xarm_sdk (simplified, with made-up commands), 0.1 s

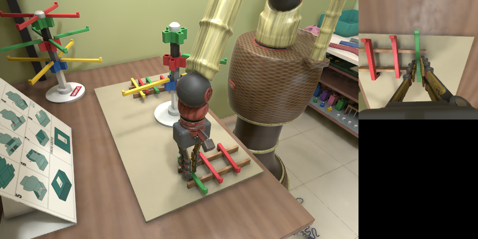R 530 431 55, 1 0 -100, 97 26 1, 11. Base. Camera 685 897 634, -20 -76 -62, -97 25 0
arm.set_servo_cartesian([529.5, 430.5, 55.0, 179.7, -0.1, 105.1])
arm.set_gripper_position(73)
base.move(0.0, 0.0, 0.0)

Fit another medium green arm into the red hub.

arm.set_servo_cartesian([529.4, 430.5, 68.3, 179.6, -0.1, 105.1])
arm.set_gripper_position(3)
